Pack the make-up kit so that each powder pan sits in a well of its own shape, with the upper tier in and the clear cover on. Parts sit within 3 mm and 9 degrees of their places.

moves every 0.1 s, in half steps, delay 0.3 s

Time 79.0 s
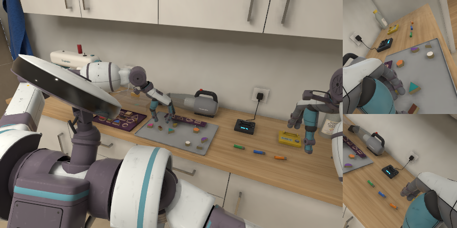C528 R611598399500600500516500599119t521486652i530630654m506630655e603623294 L496642494500600500400500496035t522469653i534415654m509414654e356591476

L510510494
L503510498
L500508500
hold
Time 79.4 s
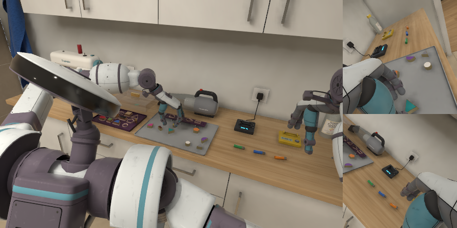C528 R611598399500600500516500599119t521486652i530630654m506630655e602622293 L505642489500600500400500501035t522469653i534415654m509414654e366590479

hold
L499506494
L500514488
L500528488502500499500
L500534496
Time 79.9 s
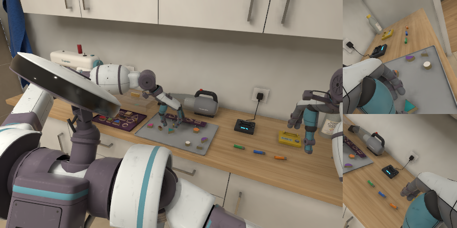C528 R611598399500600500516500599119t521486652i530630654m506630655e603622293 L506644489501600500400501501035t522469653i534415654m509414654e366592479

L500530500
L500518500t500499500m500501500
Lt500495500i500503500m500505500
L500504500
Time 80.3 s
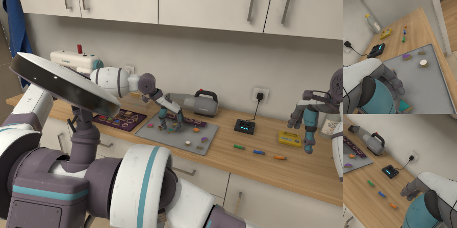C528 R611598399500600500516500599119t521486652i530630654m506630655e603622293 L506648487501600501400501501035t522469653i534415654m509414654e366594479

L500502500t500496500i500504500m500505500
Lt500496500i500504500m500505500
Lm500505500
Lt500496500i500504500m500505500
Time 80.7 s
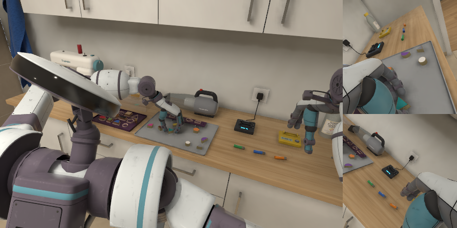C528 R611598399500600500516500599119t521486652i530630654m506630655e603622293 L506651487501600501400501501028t522466653i534417654m509418654e366595479

Lt500496500i500504500m500505500
Lt500496500m500505500
Lt500501500i500504500m501500500
L500500500i500504501m500499500
